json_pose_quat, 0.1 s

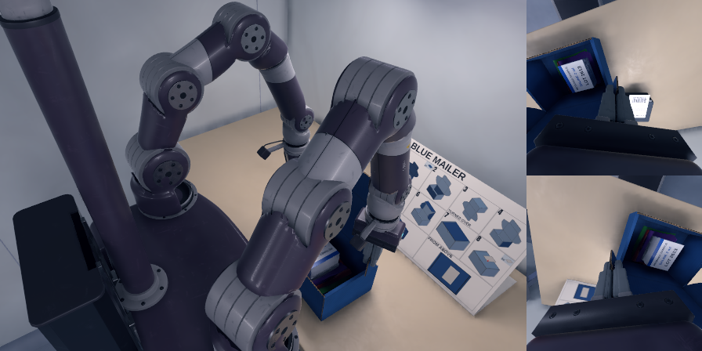R 412 -102 232, -1 -1 -100, -44 90 0, 6. L 411 198 231, 0 0 -100, 44 90 0, 7. Base. Camera -62 -437 951, 38 65 -66, 85 -53 -3
{"right": {"position": [0.412, -0.102, 0.232], "rotation": [0.004, 0.223, -0.975, 0.002], "gripper": 0.006}, "left": {"position": [0.411, 0.198, 0.231], "rotation": [0.003, -0.225, -0.974, -0.001], "gripper": 0.007}, "base": [0.000, 0.000, 0.000]}

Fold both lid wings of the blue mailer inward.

{"right": {"position": [0.409, -0.093, 0.231], "rotation": [0.004, 0.168, -0.986, 0.002], "gripper": 0.004}, "left": {"position": [0.407, 0.190, 0.232], "rotation": [0.003, -0.169, -0.986, -0.001]}}
